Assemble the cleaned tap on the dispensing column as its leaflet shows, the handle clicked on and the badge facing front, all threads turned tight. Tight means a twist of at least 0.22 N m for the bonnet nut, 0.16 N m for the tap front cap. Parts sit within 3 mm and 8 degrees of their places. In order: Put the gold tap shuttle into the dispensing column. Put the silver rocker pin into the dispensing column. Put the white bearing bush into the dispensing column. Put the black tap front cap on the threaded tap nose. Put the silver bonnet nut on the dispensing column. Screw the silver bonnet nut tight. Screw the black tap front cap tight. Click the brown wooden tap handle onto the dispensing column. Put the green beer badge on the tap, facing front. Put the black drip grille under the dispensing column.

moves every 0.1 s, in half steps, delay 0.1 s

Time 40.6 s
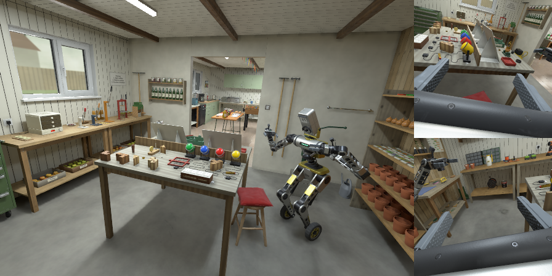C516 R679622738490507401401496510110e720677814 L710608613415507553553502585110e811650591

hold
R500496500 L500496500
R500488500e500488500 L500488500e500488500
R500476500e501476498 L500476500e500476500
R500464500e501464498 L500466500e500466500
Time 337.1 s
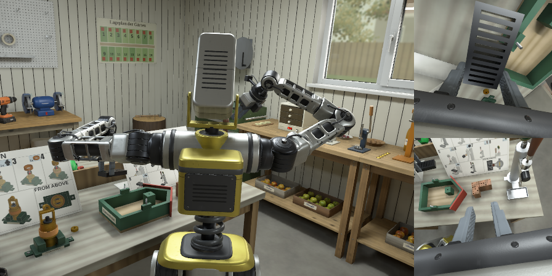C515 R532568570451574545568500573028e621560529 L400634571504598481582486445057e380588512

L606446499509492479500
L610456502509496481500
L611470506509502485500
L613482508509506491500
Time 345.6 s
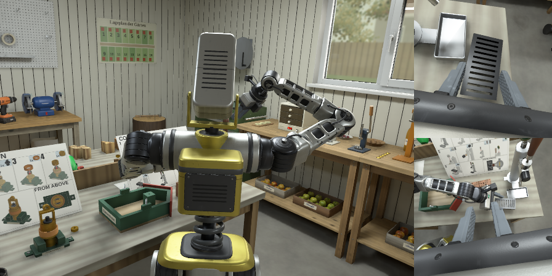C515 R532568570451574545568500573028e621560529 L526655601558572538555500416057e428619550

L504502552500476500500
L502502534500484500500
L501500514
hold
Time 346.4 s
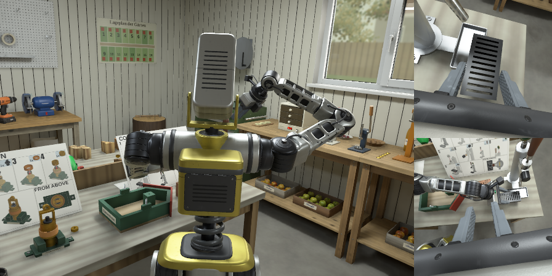C515 R532567570451574545568500573028e621560529 L527655610551572547567501426057e435619552

L508504530506500500500
L513508545508500497500
L516510553510500497500
L516508551510500499500
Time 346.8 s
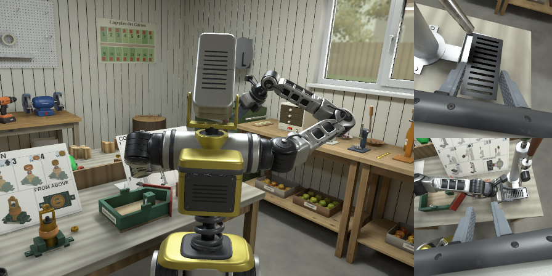C515 R532568570451574545568500573028e621560530 L529656618552569550567503426057e438618553

L513508545510500499500
L508510532508500499500
L503514514
L502514502
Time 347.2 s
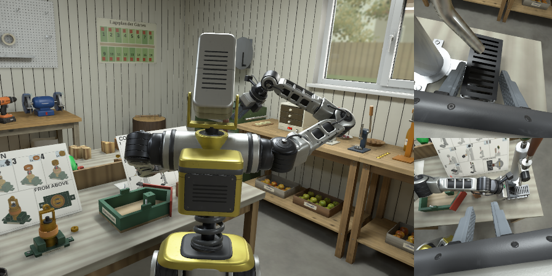C515 R532568570451574545568500573028e621560530 L531659626552566554567508426057e444618554

L500514500
L500510498
L500506494
L500504494496500500500
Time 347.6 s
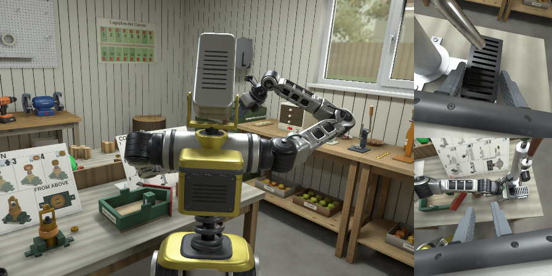C515 R532568570451574545568500573028e621560529 L532661626552566554567507426057e445619554

L498506498490500501500
L500506502486500501500
L502508502486500503500
L502510502490502503500
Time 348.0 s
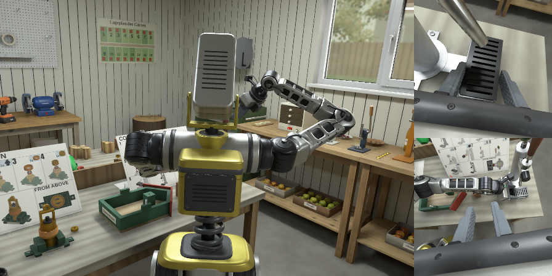C515 R532568570451574545568500573028e621560530 L531663626552570549567502426057e446618554

L500516502
L500514502
hold
hold
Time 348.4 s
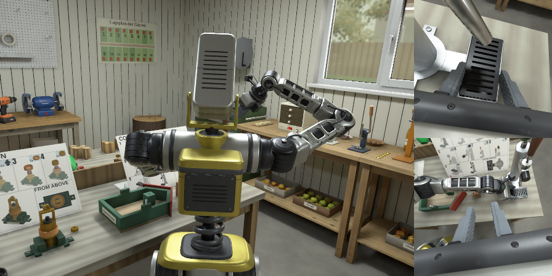C515 R532567570451574545568500573028e621560529 L532665626552572546566500425057e448617555

hold
L500502500500500500519
hold
hold
hold
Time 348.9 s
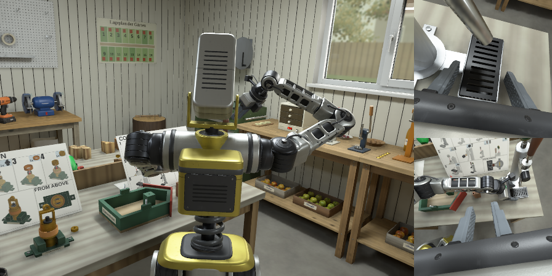C515 R532568570451574545568500573028e621560529 L532666626551572546566500425076e448617555

L496488496
L487466489
L472452476
L453450459
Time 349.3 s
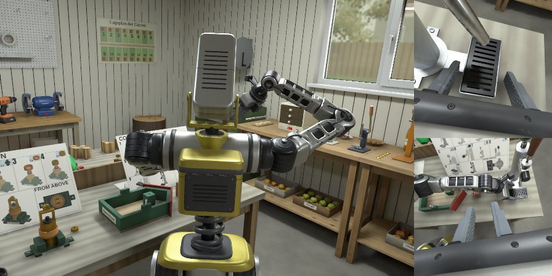C515 R532568570451574545568500573028e621560529 L530661624552572546566500425076e446617555

L443446452
L440438448
L447428452e429472491
L455420459e442464496
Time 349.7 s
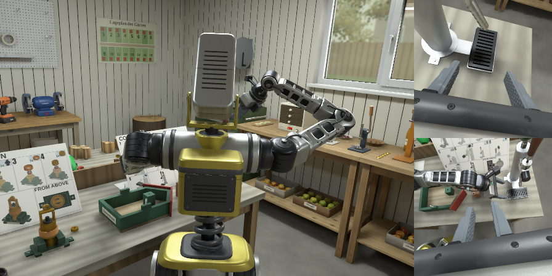C515 R532568570451574545568501573028e621560529 L518648614551572546566501425076e429615552

L466424468
L474438478
L483458485
hold
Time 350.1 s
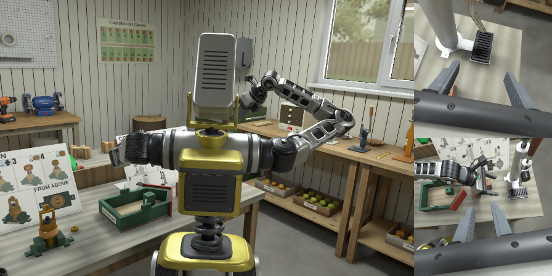C515 R532568570451574545568500573028e621560529 L511633607551572546566501425076e419608552

hold
hold
hold
hold
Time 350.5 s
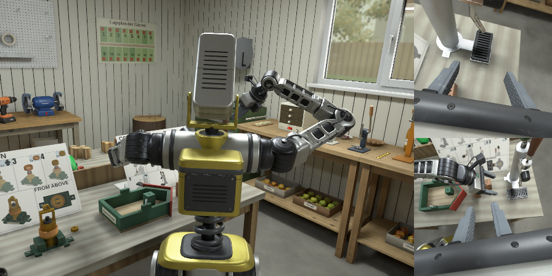C515 R532568570451574545568500573028e621560529 L510632607551572546566500425076e418607552

hold
hold
hold
hold
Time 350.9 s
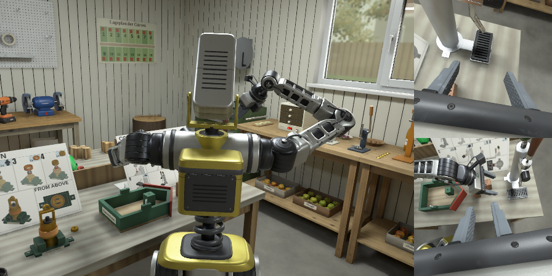C515 R532567570451574545568500573028e621560529 L510632607551572546566500425076e418607552

hold
hold
hold
hold
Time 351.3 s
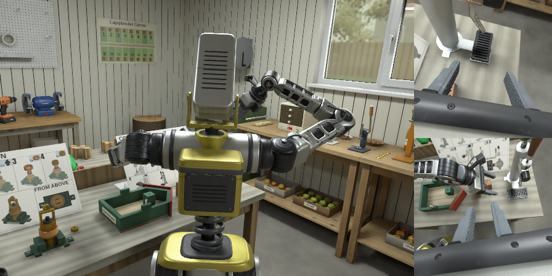C515 R532567570451574545568500573028e621560529 L510632607551572546566500425076e418607552

done
